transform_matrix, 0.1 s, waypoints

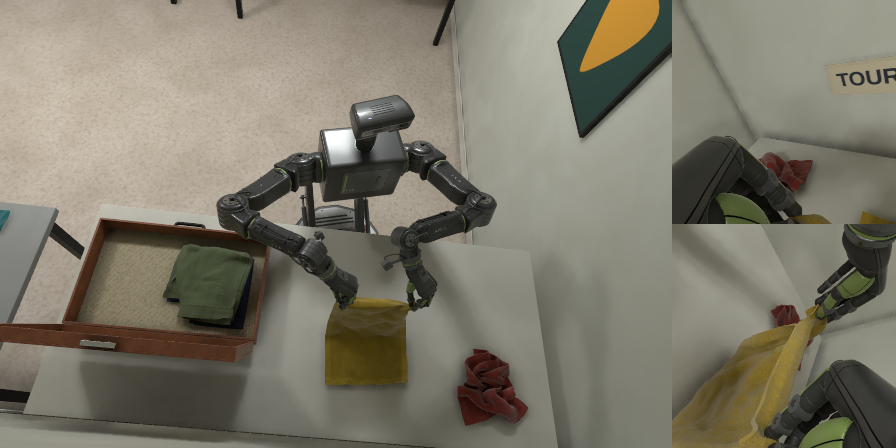R 515 -171 309, 38 -11 -92, 23 97 -2, 0, tips 15 40 124, 22 54 127, 5 46 121, -12 47 122, -27 49 110. L 572 45 309, 37 -11 -92, -79 -56 -25, 0, tips 14 -39 125, 20 -54 126, 1 -50 126, -12 -47 122, -28 -49 109. Base. Camera 823 -369 1516, -41 17 -90, 19 98 10
right matrix: -0.897 0.232 0.377 0.515 0.204 0.973 -0.112 -0.171 -0.393 -0.023 -0.919 0.309; gripper: 0.000; thumb: 0.015 0.040 0.124; index: 0.022 0.054 0.127; middle: 0.005 0.046 0.121; ring: -0.012 0.047 0.122; little: -0.027 0.049 0.110
left matrix: 0.484 -0.792 0.372 0.572 -0.824 -0.556 -0.111 0.045 0.295 -0.253 -0.922 0.309; gripper: 0.000; thumb: 0.014 -0.039 0.125; index: 0.020 -0.054 0.126; middle: 0.001 -0.050 0.126; ring: -0.012 -0.047 0.122; little: -0.028 -0.049 0.109
base: 0.000 0.000 0.000

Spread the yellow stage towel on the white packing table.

right matrix: -0.903 0.222 0.368 0.509 0.197 0.975 -0.106 -0.170 -0.382 -0.023 -0.924 0.301; thumb: 0.020 0.073 0.107; index: 0.019 0.029 0.116; middle: 0.004 0.046 0.121; little: -0.027 0.050 0.110
left matrix: 0.489 -0.795 0.360 0.566 -0.826 -0.554 -0.104 0.048 0.282 -0.246 -0.927 0.303; gripper: 0.001; thumb: 0.020 -0.076 0.106; index: 0.019 -0.031 0.115; middle: 0.005 -0.039 0.119; little: -0.028 -0.050 0.109
